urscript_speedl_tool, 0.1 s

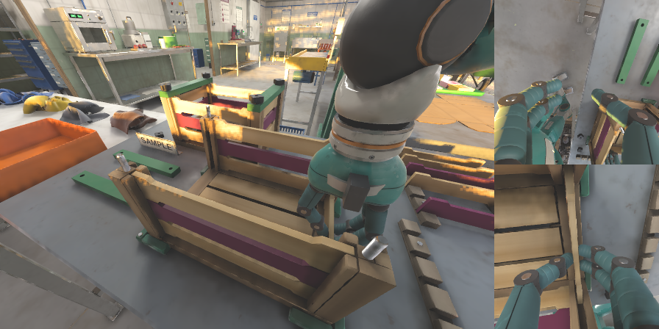R 127 232 133, 10 99 -5, 91 -11 -41, 3, tips 0 -11 145, 12 8 146, -12 9 146. L -344 40 75, 0 100 0, 28 0 96, 39, tips 0 29 145, 12 -27 146, -12 -28 147. Base. Head -5 38. Camera 293, 0 62 79, 100 0 0

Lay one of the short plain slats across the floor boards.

speedl(in_tool([-0.001, -0.002, 0.008, 0.00, 0.00, 0.00]), a=5) # right
rq_move(241) # right
set_thumb([0.000, -0.016, 0.003]) # right
set_index([0.000, 0.016, 0.002]) # right
set_middle([0.000, 0.016, 0.001]) # right
speedl(in_tool([0.000, 0.000, 0.000, 0.00, 0.00, 0.00]), a=5) # left
rq_move(175) # left
set_thumb([0.000, 0.000, 0.000]) # left
set_index([0.000, 0.000, 0.000]) # left
set_middle([0.000, 0.000, 0.000]) # left
set_base([0.000, 0.000, 0.00])
set_head([0.00, 0.00])
